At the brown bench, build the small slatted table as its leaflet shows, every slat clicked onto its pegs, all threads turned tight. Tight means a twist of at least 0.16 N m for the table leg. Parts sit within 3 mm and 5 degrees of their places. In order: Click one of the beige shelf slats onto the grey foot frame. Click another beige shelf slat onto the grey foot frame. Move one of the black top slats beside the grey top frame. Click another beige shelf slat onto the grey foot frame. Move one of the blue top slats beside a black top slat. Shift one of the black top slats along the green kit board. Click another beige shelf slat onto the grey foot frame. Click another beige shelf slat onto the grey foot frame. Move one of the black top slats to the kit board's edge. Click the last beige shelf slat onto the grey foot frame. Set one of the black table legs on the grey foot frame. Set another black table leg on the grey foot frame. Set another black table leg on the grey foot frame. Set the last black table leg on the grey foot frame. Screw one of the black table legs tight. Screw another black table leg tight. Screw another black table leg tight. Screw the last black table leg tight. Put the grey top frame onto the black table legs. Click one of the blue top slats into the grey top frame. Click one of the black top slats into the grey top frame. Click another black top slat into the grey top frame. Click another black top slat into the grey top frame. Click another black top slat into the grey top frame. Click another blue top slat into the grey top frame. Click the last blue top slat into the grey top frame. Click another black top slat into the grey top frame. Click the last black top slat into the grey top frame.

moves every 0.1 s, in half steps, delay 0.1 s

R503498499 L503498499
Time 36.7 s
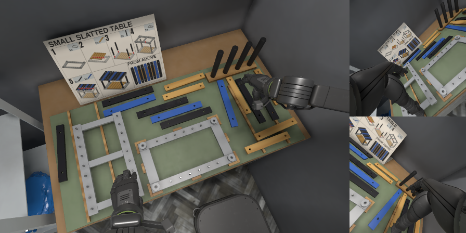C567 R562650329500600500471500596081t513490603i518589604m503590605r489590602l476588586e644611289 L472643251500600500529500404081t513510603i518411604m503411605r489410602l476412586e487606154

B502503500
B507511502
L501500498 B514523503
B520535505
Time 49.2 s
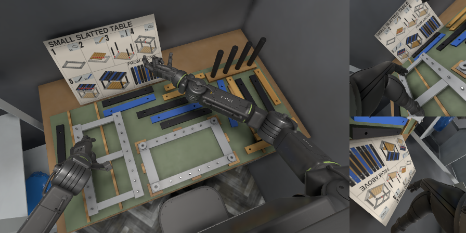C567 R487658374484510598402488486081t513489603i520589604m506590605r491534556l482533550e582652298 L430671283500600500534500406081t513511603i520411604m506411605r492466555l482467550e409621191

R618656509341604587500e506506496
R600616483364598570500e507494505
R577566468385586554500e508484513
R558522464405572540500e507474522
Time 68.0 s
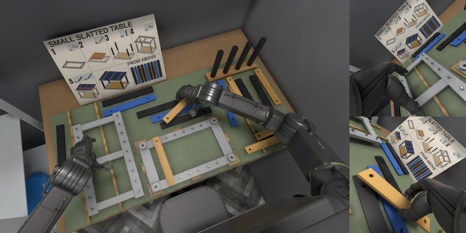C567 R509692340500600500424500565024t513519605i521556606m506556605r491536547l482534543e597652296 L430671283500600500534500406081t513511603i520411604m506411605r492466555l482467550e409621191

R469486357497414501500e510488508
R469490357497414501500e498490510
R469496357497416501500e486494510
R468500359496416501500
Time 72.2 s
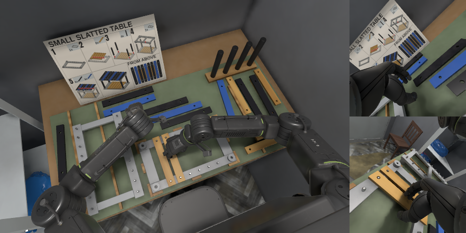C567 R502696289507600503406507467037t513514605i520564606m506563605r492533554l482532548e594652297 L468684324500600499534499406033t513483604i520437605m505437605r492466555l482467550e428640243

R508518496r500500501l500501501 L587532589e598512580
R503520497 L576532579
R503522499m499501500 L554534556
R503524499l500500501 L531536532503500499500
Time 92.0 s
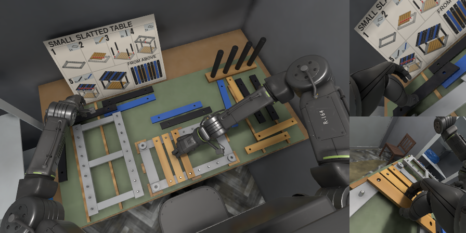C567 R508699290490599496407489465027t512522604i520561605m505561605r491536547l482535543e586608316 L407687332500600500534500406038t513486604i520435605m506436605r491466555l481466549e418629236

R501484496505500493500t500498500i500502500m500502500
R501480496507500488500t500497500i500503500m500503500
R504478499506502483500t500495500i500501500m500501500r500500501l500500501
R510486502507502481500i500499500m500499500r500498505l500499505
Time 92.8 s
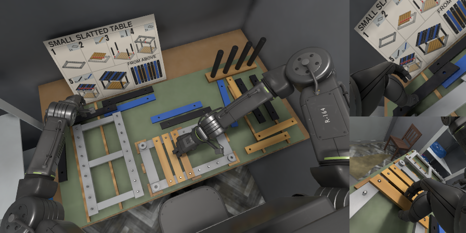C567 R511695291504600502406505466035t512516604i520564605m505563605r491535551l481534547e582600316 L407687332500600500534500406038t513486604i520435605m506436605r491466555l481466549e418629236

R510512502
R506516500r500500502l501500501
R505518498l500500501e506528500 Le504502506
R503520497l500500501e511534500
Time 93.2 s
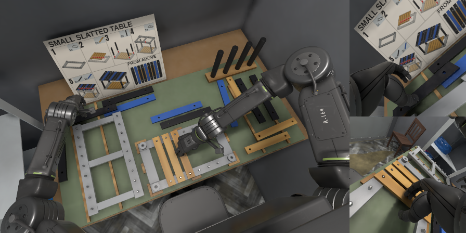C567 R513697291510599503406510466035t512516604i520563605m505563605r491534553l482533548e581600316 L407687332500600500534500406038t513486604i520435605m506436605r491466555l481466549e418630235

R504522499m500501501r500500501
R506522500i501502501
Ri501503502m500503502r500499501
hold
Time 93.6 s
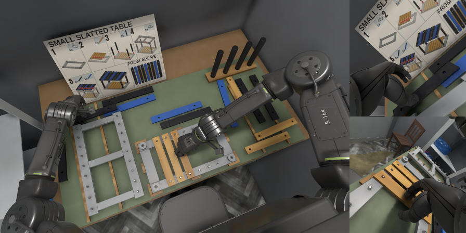C567 R512698291508600503406509466033t512516604i520561604m505561604r491534555l482533549e583603316 L407686332500600500534500406038t513486604i520435605m506436605r491466555l481466549e418630236

Ri501504502m500504502
Ri501505502m500505502
Ri501506502m500506502
R508508503502502494500t501499500i501507502m500507502
R507488505502504494500i501508502m500508502e513508498
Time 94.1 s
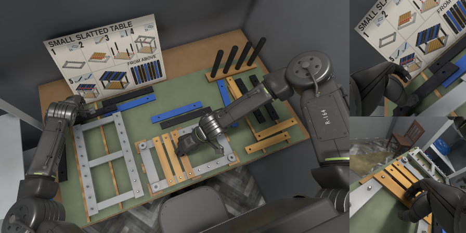C567 R512698291507600503406508466033t512515604i520561605m505561605r491533556l482533549e583604316 L407687332500600500534500406038t513486604i520435605m506436605r491466555l481466549e418630236

R502476518501516496500
R493470536502536501500i501506501m500505501
R488472555501554503500i500498499m500498499
R488480568501570504500i499496499m500496499
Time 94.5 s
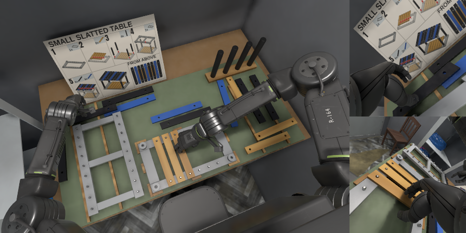C567 R512695295509600502403509477042t513515604i521569607m505569606r491533556l482533549e588605316 L407687332500600500534500406038t513486604i520435605m506436605r491466555l481466549e418630236

R487488576501576504500
R485494582502580505500
R485496584502580505500
R483494583504580508500
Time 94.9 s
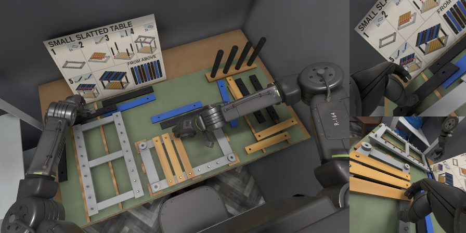C567 R509693307507600498402507520038t513514604i520565606m505565606r491533556l482533549e595613314 L407687332500600500534500406038t513486604i520435605m506436605r491466555l481466549e418630235

R483494581504580506500e489538494
R483494581504580506500e478532496
R483494581504580506500e467528498
R483494581505580504500e458528500
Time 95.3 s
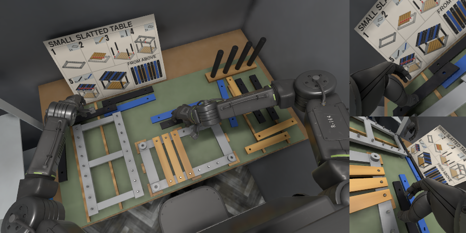C567 R506692321503600497421504561038t513514604i520565606m505565606r491533556l482533549e595620313 L407687332500600500534500406038t513486604i520435605m506436605r491466555l481466549e418630235

R483496575505576504500e451526499
R484498567506570502500e447520500
R487506553506556502500e449512501
R491518537506540502500e456512499
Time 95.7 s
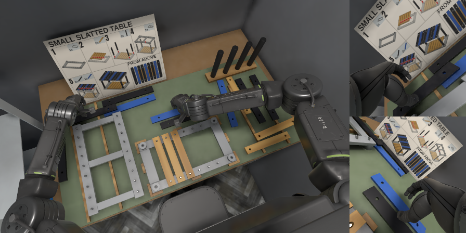C567 R503691334501600498453502588038t513514604i520565606m505565606r491533556l482533549e588624313 L407687332500600500534500406038t513486604i520435605m506436605r491466555l481466549e418630235

R496522522504524501500
R498516510
hold
hold
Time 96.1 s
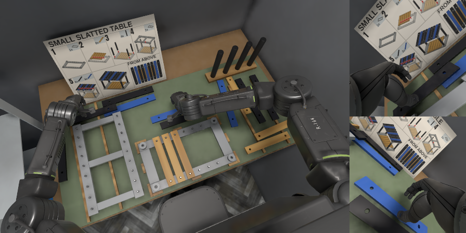C567 R502694338500600500466500594038t513514604i520565606m505565606r491533556l482533549e583625313 L407687332500600500534500406038t513486604i520435605m506436605r491466555l481466549e418630235

hold
R503516499
R503532499
R503544499
R503542499500500500500
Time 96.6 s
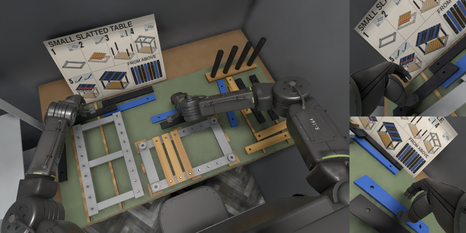C567 R502697338500600500466500594038t513514604i520565606m505565606r491533556l482533549e582627312 L407687332500600500534500406038t513486604i520435605m506436605r491466555l481466549e418630235

R503530499
hold
R501504504
R499502508
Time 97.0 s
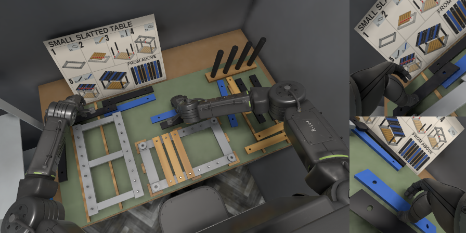C567 R502702338500600500466500594038t513515604i520565606m505565606r491533556l482533549e581630311 L407687332500600500534500406038t513486604i520435605m506436605r491466555l481466549e418630235

R498502512
R497500514t499501500
hold
Rt500504500
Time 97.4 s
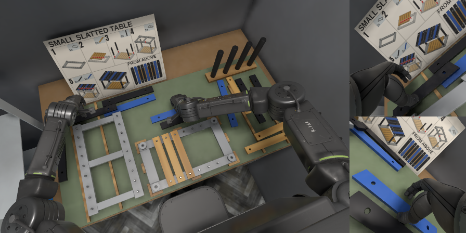C567 R502702340500600500466500594041t513511604i520565606m505565606r491533556l482533549e581630311 L407687332500600500534500406038t513486604i520435605m506436605r491466555l481466549e418630236

R503502497
R505504491t500505500
R505508491t500506500
R504508495
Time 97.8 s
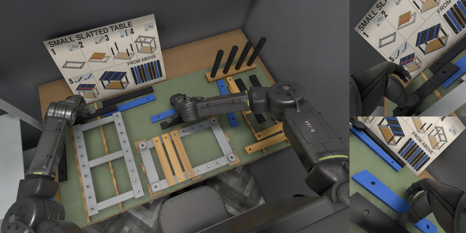C567 R502703340500600500466500594040t512512605i520565606m505565606r491533556l482533549e580630311 L407687332500600500534500406038t513486604i520435605m506436605r491466555l481466549e418630236

hold
hold
Rt500503500i500498500m500498500
Rt500505500i500494500m500495500
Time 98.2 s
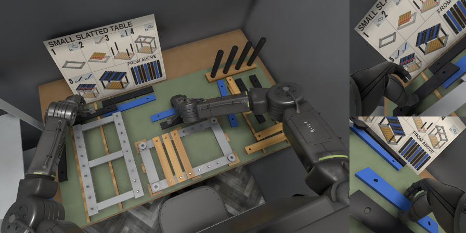C567 R502703340500600500466500594036t512516605i520565606m505565605r491533556l482533549e581631311 L407687332500600500534500406038t513486604i520435605m506436605r491466555l481466549e418630235

hold
R503502499t500506500i500494500m500495500
Ri500494500m500495500
Rt500507500i500494500m500495500
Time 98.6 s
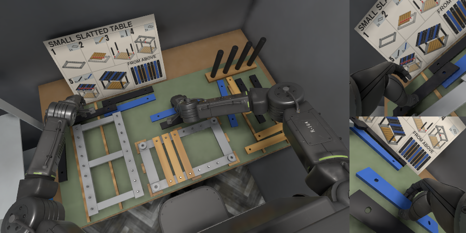C567 R502703339500600500466500594029t512518605i520559606m505559606r491533556l482533549e581631311 L407687332500600500534500406038t513486604i520435605m506436605r491466555l481466549e418630235

Rt501506499i500497499m500499499
Rt501514496i499494498m500496498r500501498l501500499
Rt502522493i499491497m500492497r500500497l500500498
Rt502525492i499490497m500491497l501500498
Ri499489497m499490497r500500498l500500498
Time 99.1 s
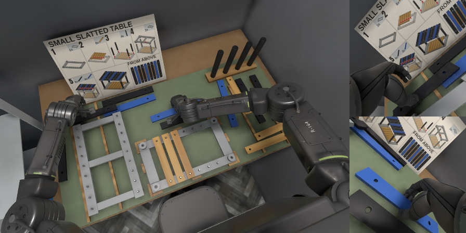C567 R502703339500600500466500594025t512519605i520557605m505558605r491534554l482533548e581631311 L407687332500600500534500406038t513486604i520435605m506436605r491466555l481466549e418630236

Rr500500498l501500498
Rr500500498
Rr500500498l500500498
hold
Rr500500498l500500498
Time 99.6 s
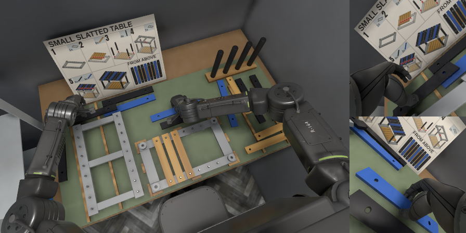C567 R502704339500600500466500594025t512520605i520557605m505557605r492533550l482534545e581631311 L407687332500600500534500406038t513486604i520435605m506436605r491466555l481466549e418630236

hold
R502494501
R504476499t502523493r500501499l500501499e502482507
R516460502500506500500
R545454504500518500500
R582460508500532500500
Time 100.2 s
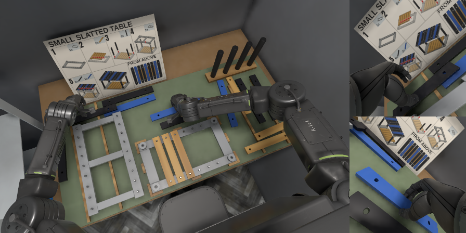C567 R502701340500600500467500594025t512520605i520557605m505558605r492534548l482534543e581629312 L407687332500600500534500406038t513486604i520435605m506436605r491466555l481466549e418630236

R619472513500546500500m500490496r500501499l500501500e577486498
R643480518500554500500e590486492
R654486520500560500500e596480488
R661488520500562500500e586460491
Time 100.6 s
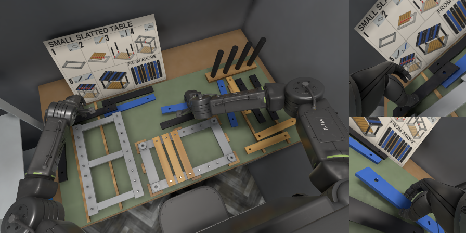C567 R518695342500600500488500599025t512520605i520557605m505558605r492535548l482535543e593626312 L407687332500600500534500406038t513486604i520435605m506436605r491466555l481466549e418630235

R661488518500562500500e574438495
R661486518501562498500e565424496
R661486520499562497500e564432489
R663486521498564499500e566438481
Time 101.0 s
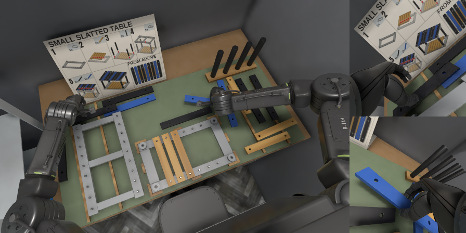C567 R544694345499600500523500597025t512520605i520557605m505558605r492535547l482535543e608617310 L407687332500600500534500406038t513486604i520435605m506436605r491466555l481466549e418630235

R663486521498564499500e570458472
R663488519500564500500e570470466
R661488518501564498500
R661490520501564498500
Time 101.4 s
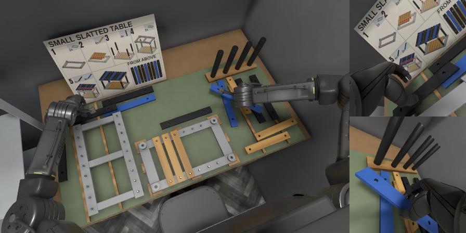C567 R571692349499600500556501583025t512520605i520557605m505558605r492535547l482535543e620609306 L407687332500600500534500406038t513486604i520435605m506436605r491466555l481466549e418630235

R660494522501564498500
R658506523498564499500
R646522525500562500500e521506482
R625538526500554500500
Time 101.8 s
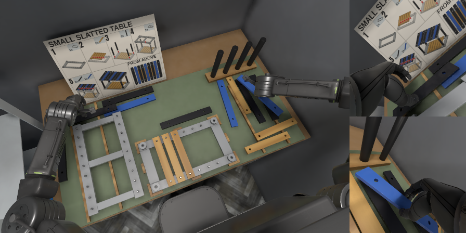C567 R597691353499600500582501558025t512520605i520557605m505558605r492535547l482535543e630608299 L407687332500600500534500406038t513486604i520435605m506436605r491466555l481466549e418630236

R592548523501542498500
R558550517501528498500
R529548508
R514538503
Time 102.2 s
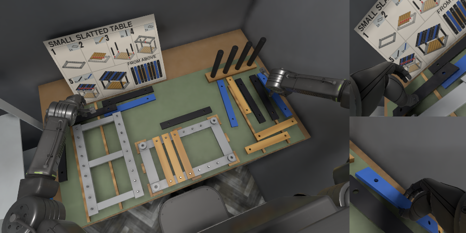C567 R615698357499600500594501534025t512520605i520557605m505558605r492535547l482535543e630611298 L407687332500600500534500406038t513486604i520435605m506436605r491466555l481466549e418630236

R504524499
hold
hold
hold
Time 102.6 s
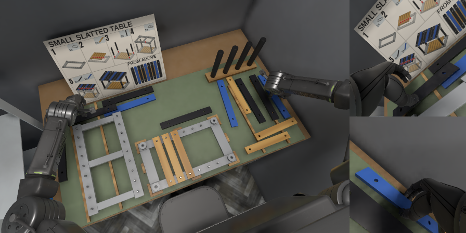C567 R616703357500600500595500532025t512520605i520557605m505558605r492535547l482535543e628613299 L407687332500600500534500406038t513486604i520435605m506436605r491466555l481466549e418630236

hold
R499498497500502500500
R498498499
hold
R498498499
Rt503522493i498488496r500501499
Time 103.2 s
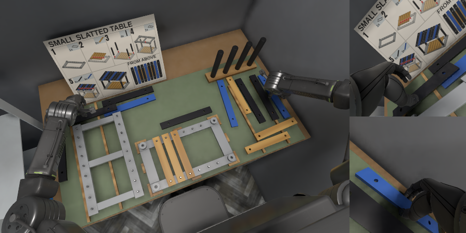C567 R616703358500600500595500531025t512520605i520557605m505558605r492535547l482535543e628614300 L407687332500600500534500406038t513486604i520435605m506436605r491466555l481466549e418630236

hold
hold
R499500497t502514497i499493499m500494498
Rt500502500i500499500m500499500
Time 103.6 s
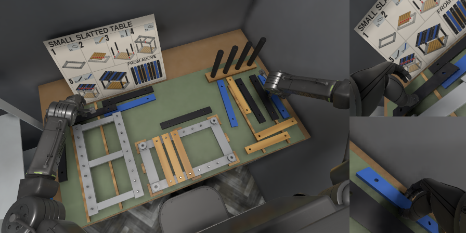C567 R616703358500600500595500531025t512520605i520557605m505557605r492536547l482535543e628614300 L407687332500600500534500406038t513486604i520435605m506436605r491466555l481466549e418630236

Rt500499500i500501500m500501500
R499496497t500499500i500501500m500502500
R497476497500498500500t500498500i500502500m500502500
R488456493500494500500t500498500i500503500m500502500
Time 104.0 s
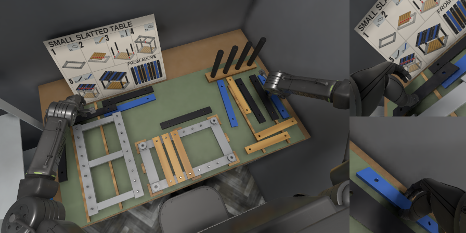C567 R616703357500600500595500531028t512518605i520559606m505559605r492536547l482535543e628614300 L407687332500600500534500406038t513486604i520435605m506436605r491466555l481466549e418630236

R452450485500478500500t500494500i500507500m500506500r500499501l500499502
R414460473500460500500t500495500r500498505e501480503
R374474465500444500500t500497500r500500504l501498504e484486515
R353484459500436500500i500501500r500499503l500499503e473494522
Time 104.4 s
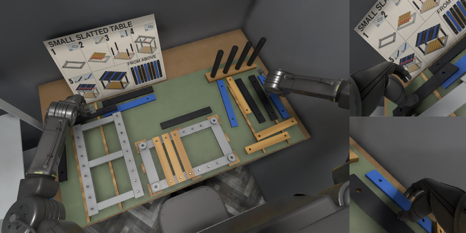C567 R610697356500600500592500540039t512513605i520565606m505565605r492535549l481535544e630611298 L407686332500600500534500406038t513486604i520435605m506436605r491466555l481466549e418630236

R344490456500432500500r500500502l500500503e462498529
R342490453500430500500l500500502e454500532
R341490453500428500500r500500502e444500537
R341490453499428502500e438504537
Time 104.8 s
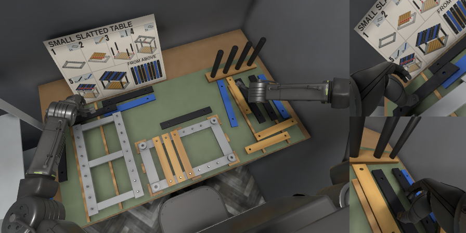C567 R585695349500600500570500571041t512512605i520566606m505566605r492534552l482534548e625610303 L407687332500600500534500406038t513486604i520435605m506436605r491466555l481466549e418630236

R340492455499428502500r500500502l500500501e429506538
R340492455499428502500e425504537
R342492455500428500500r500500502l501499501e417506536
R341492453500428500500e411502534
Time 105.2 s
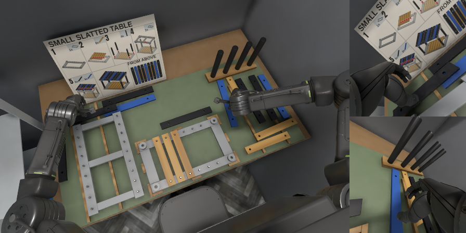C567 R559693342500600500536500593041t512512605i520566606m505566605r492534554l482533549e614610309 L407687332500600500534500406038t513486604i520435605m506436605r491466555l481466549e418630236

R342490455499430502500e406502530
R344490456499430502500e406498525
R356492458499434502500e408498520
R372496464499442502500
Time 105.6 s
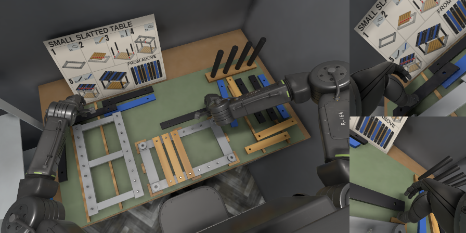C567 R532692335501600500496500600041t512512605i520566606m505566605r492534556l482532550e599610314 L407687332500600500534500406038t513486604i520435605m506436605r491466555l481466549e418630236

R408508473499458502500
R444520484499474502500
R476520491
hold
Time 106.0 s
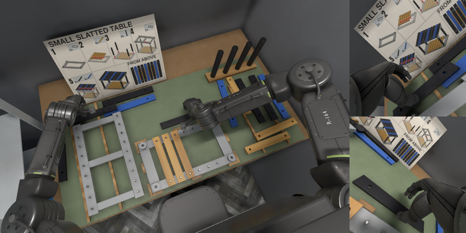C567 R514693330501600500469500595041t512512605i520566606m505566605r492534556l482532550e587611316 L407687332500600500534500406038t513486604i520435605m506436605r491466555l481466549e418630235

R501504498
hold
hold
hold
hold
